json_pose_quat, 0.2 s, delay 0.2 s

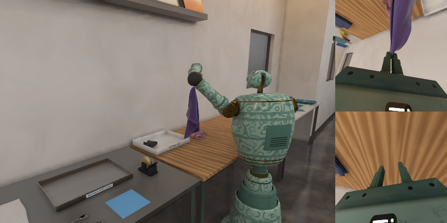R 519 -237 192, 26 -1 -97, -73 65 -21, 38. L 491 330 535, 73 -20 -65, 26 97 -1, 5. Base. Camera -1221 930 706, 95 -20 -22, -21 -98 -1
{"right": {"position": [0.519, -0.237, 0.192], "rotation": [0.117, -0.415, 0.900, -0.061], "gripper": 0.038}, "left": {"position": [0.491, 0.330, 0.535], "rotation": [0.413, 0.116, 0.901, -0.057], "gripper": 0.005}, "base": [0.000, 0.000, 0.000]}

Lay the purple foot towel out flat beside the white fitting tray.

{"right": {"position": [0.520, -0.237, 0.192], "rotation": [0.117, -0.415, 0.900, -0.060]}, "left": {"position": [0.524, 0.294, 0.535], "rotation": [0.416, 0.149, 0.894, -0.073], "gripper": 0.007}, "base": [-0.008, -0.005, 0.075]}
